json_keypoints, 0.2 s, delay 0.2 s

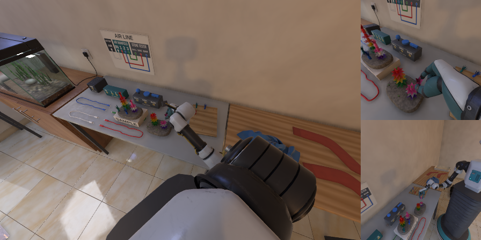R 487 -302 134, 35 39 -85, 75 -66 0, 2, tips 15 34 124, 16 57 125, 7 44 67, -10 41 60, -22 41 55. Base. Head -40 51. Camera 54 -52 705, 48 -40 -78, -64 -77 0
{"arm": {"points": [444.9, -348.5, 235.8, 478.6, -294.4, 133.6, 494.9, -308.6, 133.7], "thumb": [15.5, 34.3, 124.2], "index": [16.4, 57.5, 125.1], "middle": [6.6, 44.2, 67.5], "ring": [-9.9, 41.0, 60.4], "little": [-21.7, 40.6, 54.6]}, "base": [0.0, 0.0, 0.000], "head": [-0.691, 0.884]}

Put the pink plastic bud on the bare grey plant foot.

{"arm": {"points": [448.5, -344.4, 235.0, 481.5, -289.7, 132.9, 496.8, -302.7, 132.9], "thumb": [15.2, 38.0, 123.2], "index": [16.7, 52.7, 123.4], "middle": [6.6, 44.1, 67.3], "ring": [-10.0, 41.1, 60.2], "little": [-21.3, 40.6, 54.4]}}
